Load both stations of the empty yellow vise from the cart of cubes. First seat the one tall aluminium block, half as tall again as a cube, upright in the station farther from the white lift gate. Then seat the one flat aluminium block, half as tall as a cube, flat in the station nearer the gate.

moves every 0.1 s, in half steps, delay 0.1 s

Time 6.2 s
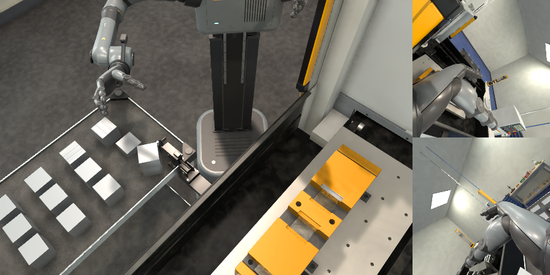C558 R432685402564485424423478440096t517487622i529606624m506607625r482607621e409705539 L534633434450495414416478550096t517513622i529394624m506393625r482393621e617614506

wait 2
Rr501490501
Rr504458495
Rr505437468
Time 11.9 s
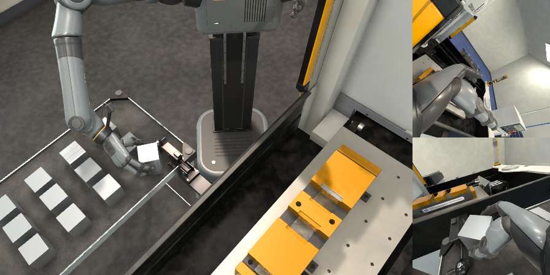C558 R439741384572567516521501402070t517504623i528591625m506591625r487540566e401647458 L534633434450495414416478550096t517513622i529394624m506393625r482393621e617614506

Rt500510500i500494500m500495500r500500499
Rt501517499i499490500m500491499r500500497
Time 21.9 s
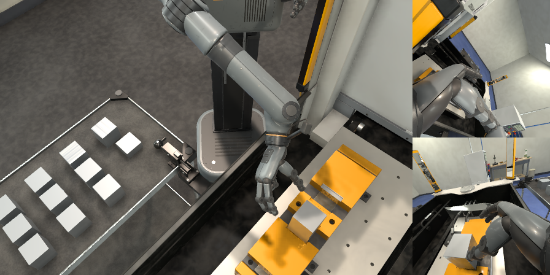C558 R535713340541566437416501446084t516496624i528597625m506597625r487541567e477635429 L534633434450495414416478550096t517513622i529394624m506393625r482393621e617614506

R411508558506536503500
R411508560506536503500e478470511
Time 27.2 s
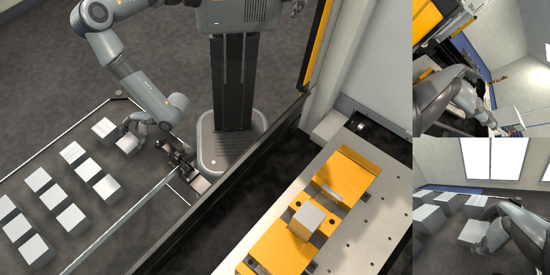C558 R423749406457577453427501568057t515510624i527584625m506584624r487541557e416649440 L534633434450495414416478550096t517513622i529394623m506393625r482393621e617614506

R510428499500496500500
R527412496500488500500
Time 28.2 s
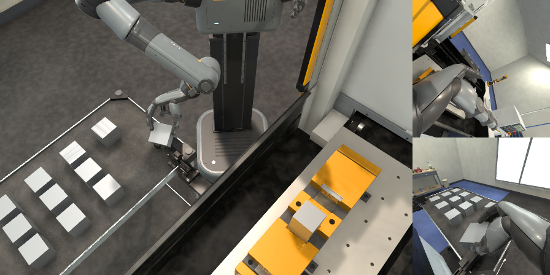C558 R460720396483577438404500527054t516512624i526579625m506585625r486543557e429633437 L534633434450495413416478550096t517513622i529394624m506393625r482393621e617614506

R602486464498466500500
R602490462498466500500
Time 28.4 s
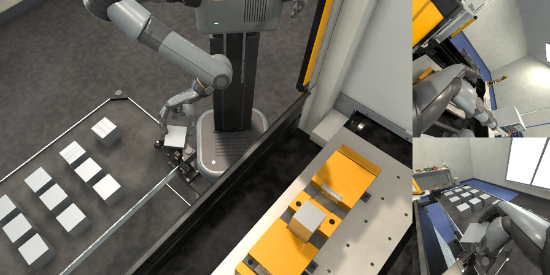C558 R472718392491577437401500515054t516512624i526579625m506585625r486543557e436632434 L534633434450495413416478550096t517513622i529394624m506393625r482393621e617614506

R603494460500466500500
R601496460500468498500e561500480
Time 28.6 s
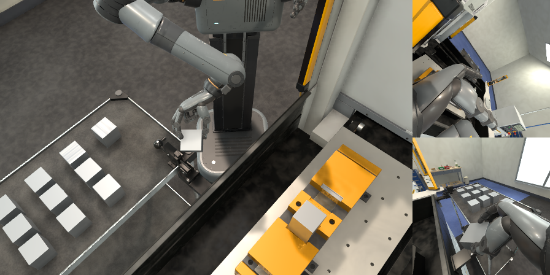C558 R483718388498577436400500502054t516512624i526579625m506585625r486543557e442633431 L534633434450495413416478550096t517513622i529394624m506393625r482393621e617614506

R601498460498470498500
R599498458498470498500
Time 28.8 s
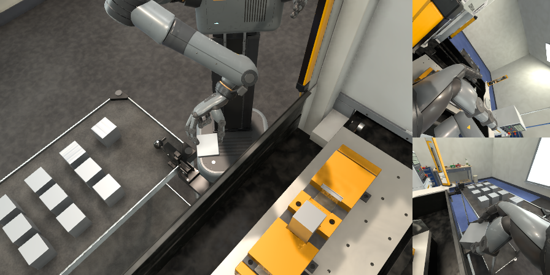C558 R495718384506577436400500491054t516512624i526579625m506585625r486543557e449633430 L534633434450495413416478550096t517513622i529394624m506393625r482393621e617614506

R601500458500468498500
R599502458500470500500
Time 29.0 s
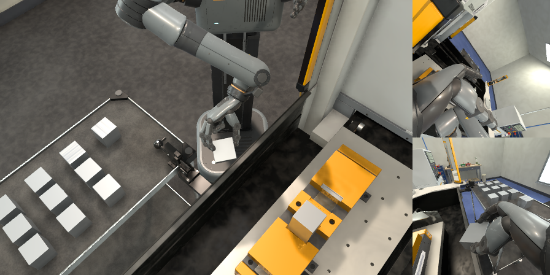C558 R506718379513577438402500479054t516512624i526579625m506585625r486543557e455634428 L534633434450495413416478550096t517513622i529394623m506393625r482393621e617614506

R599504456498470500500
R600506454498472498500t505530494
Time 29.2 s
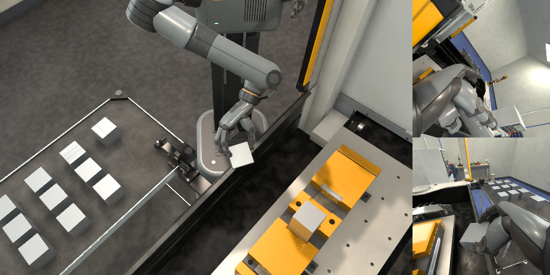C558 R517719375520577439405500469054t516512624i526579625m506585625r486543557e461636427 L534633434450495413416478550096t517513622i529394624m506393625r482393621e617614506

R600508454498472498500
R600508454498472498500
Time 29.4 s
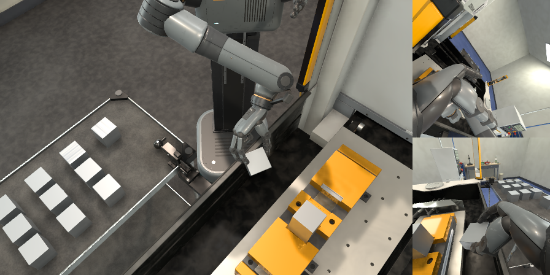C558 R529720370526577442409500459054t518512624i526579625m506585625r486543557e468640426 L534633434450495413416478550096t517513622i529394623m506393625r482393621e617614506

R598508453498472500500
R598508453500472500500
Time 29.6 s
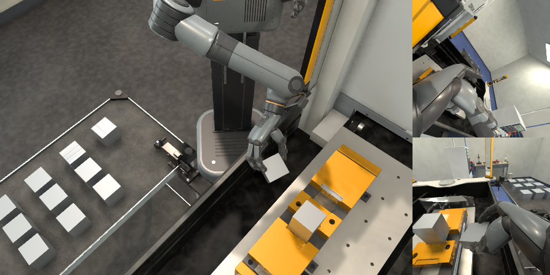C558 R540721365532577445413500450053t518512624i526579625m506585625r486543557e474643425 L534633434450495413416478550096t517513622i529394624m506393625r482393621e617614506

R598510453500472498500
R596510451498472498500
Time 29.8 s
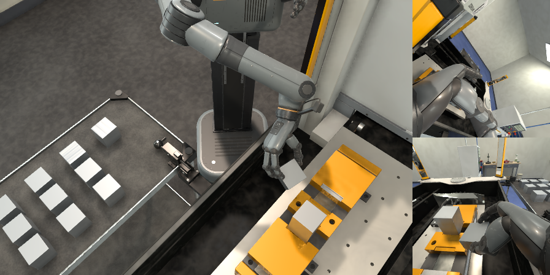C558 R551722360537578449419500442053t518512624i526579625m506585625r486543557e480648425 L534633434450495413416478550096t517513622i529394624m506393625r482393621e617614506

R594514453498474498500t501530494
R585524458498478498500
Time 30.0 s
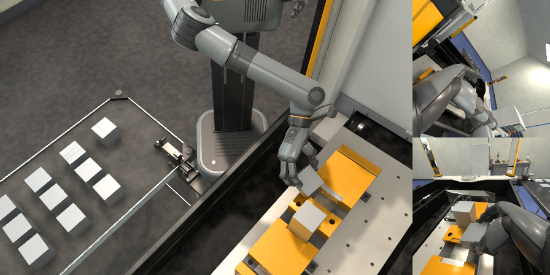C558 R562724355542578453425500434053t518512624i526579625m506585625r486543557e486653426 L534633434450495413416478550096t517513622i529394623m506393625r482393621e617614506

R570534465498482498500
R539536479498488498500
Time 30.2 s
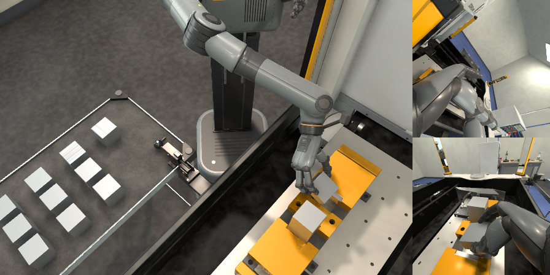C558 R570728352545578456430500429053t517512624i526579625m506585625r486543557e493660428 L535633434450495413416478550096t517513622i529394624m506393625r482393621e617614506

R512532490
R497518495
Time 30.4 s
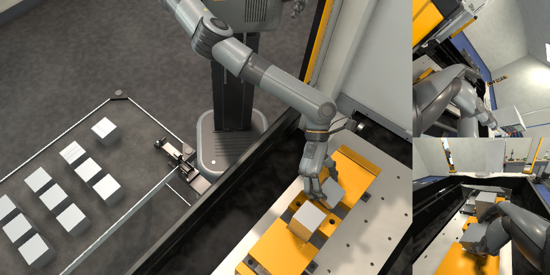C558 R572732351546577457431501427053t517512624i526579625m506585625r486543557e495663429 L535633434450495413416478550096t517513622i529394623m506393625r482393621e617614506

R496504499
R496498499498500500500
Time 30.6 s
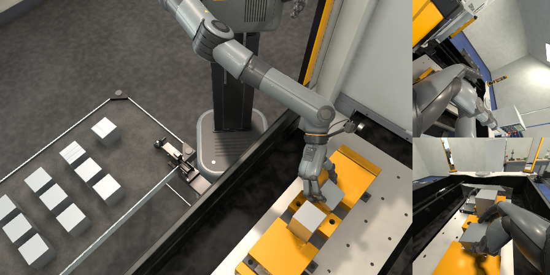C558 R572733351547577457431501427053t517512624i526579625m506585625r486543557e495664429 L534633434450495414416478550096t517513622i529394624m506393625r482393621e617614506

hold
R500496502498500500500
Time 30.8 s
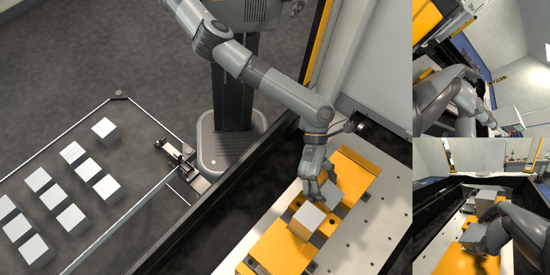C558 R572733350546577456431500427053t517512624i526579625m506585625r486543557e495664429 L534633434450495414416478550096t517513622i529394623m506393625r482393621e617614506

R498496502494500497500
R495496503489500492500
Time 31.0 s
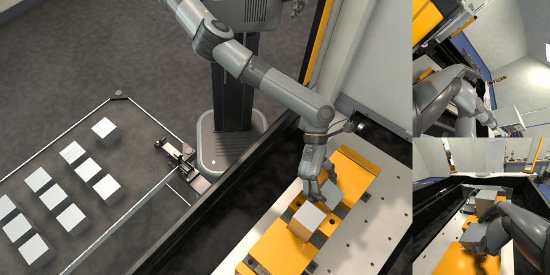C558 R572733351547576455431499427053t517512624i526579625m506585625r486543557e495664429 L535633434450495414416478550096t517513622i529394623m506393625r482393621e617614506

R495500505481502489500
R497506508474502484500
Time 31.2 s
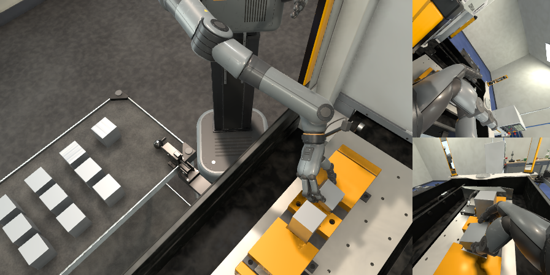C558 R571733351550571450431497428053t517512624i526579625m506585625r486543557e494663428 L534633434450495414416478550096t517513622i529394623m506393625r482393621e617614506

R497512510470502484500
R497514508472502484500
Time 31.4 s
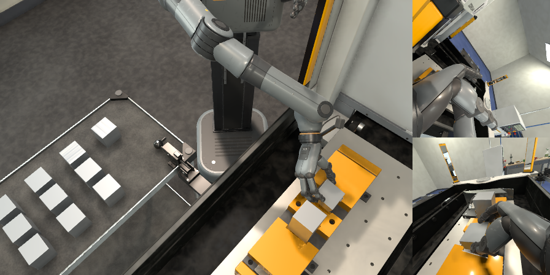C558 R571734351554561442430494428053t516512624i526579625m506585625r486543557e495663429 L534633434450495414416478550096t517513622i529394623m506393625r482393621e617614506

R497512506478502487500e506520501
R497508504483502490500e500522500
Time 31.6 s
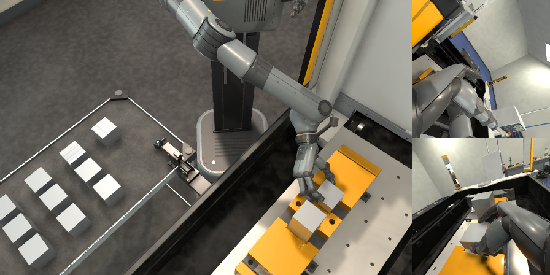C558 R571735352557553437430491429053t516512624i526579625m506585625r486543557e496665429 L535633434450495414416478550096t517513622i529394623m506393625r482393621e617614506

hold
hold
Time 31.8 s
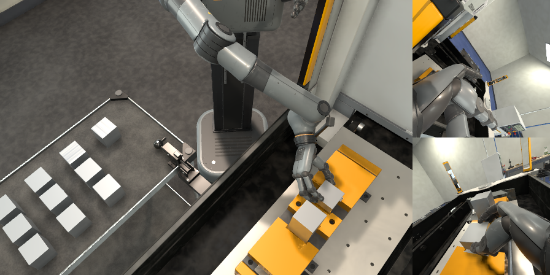C558 R571735352558550435429491430053t516512624i526579625m506585625r486543557e496667429 L534633434450495414416478550096t517513622i529394624m506393625r482393621e617614506

R500498502
R500498502498500500500
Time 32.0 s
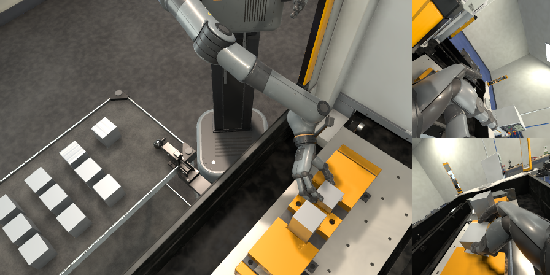C558 R571735352558550435429491430053t516512624i526579625m506585625r486543557e496667429 L534633434450495414416478550096t517513622i529394623m506393625r482393621e617614506

R500498502
hold
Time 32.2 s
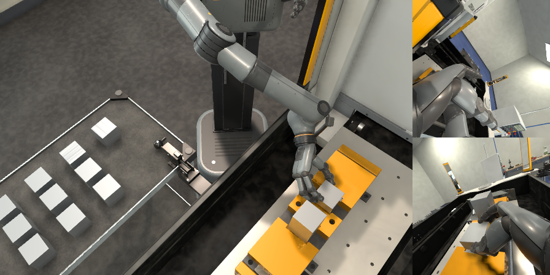C558 R571735352558549435429490430053t516512624i526579625m506585625r486543557e496667429 L535633434450495414416478550096t517513622i529394623m506393625r482393621e617614506

hold
R500502502500502500500
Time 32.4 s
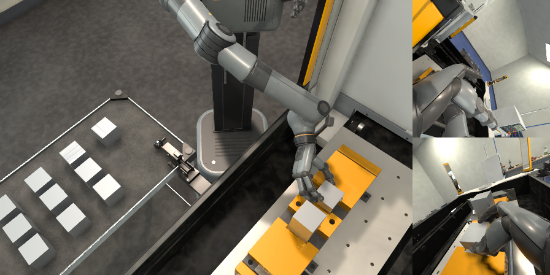C558 R571735352558549435429490430053t516512624i526579625m506585625r486543557e496667429 L534633434450495414416478550096t517513622i529394624m506393625r482393621e617614506

R502506502e500516500
R504508503e494524497
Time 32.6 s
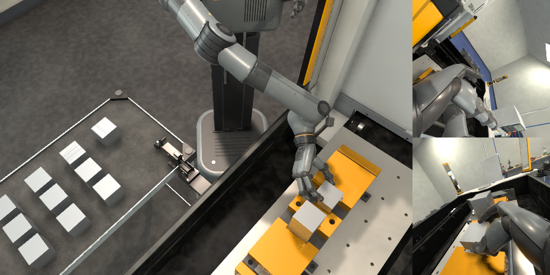C558 R571736352557549434429490431053t516512624i526579625m506585625r486543557e496668429 L534633434450495414416478550096t517513622i529394624m506393625r482393621e617614506

R500506500e492516497
R498506500498500498500e496516497
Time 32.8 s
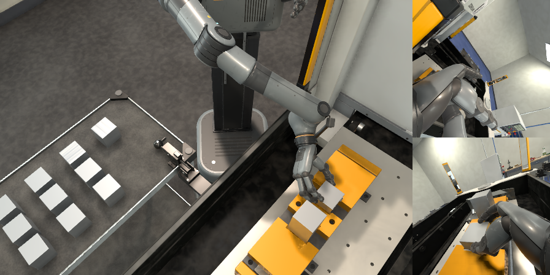C558 R572737352557550434428490431053t516512624i526579625m506585625r486543557e496670429 L535633434450495414416478550096t517513622i529394624m506393625r482393621e617614506

R500504502e496516497
hold
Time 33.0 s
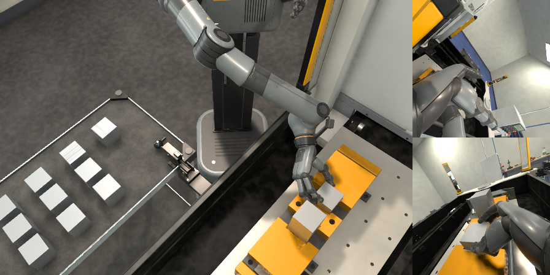C558 R572738352557549434428490431053t516512624i526579625m506585625r486543557e495672429 L534633434450495414416478550096t517513622i529394624m506393625r482393621e617615506

R500500502500500500500
hold
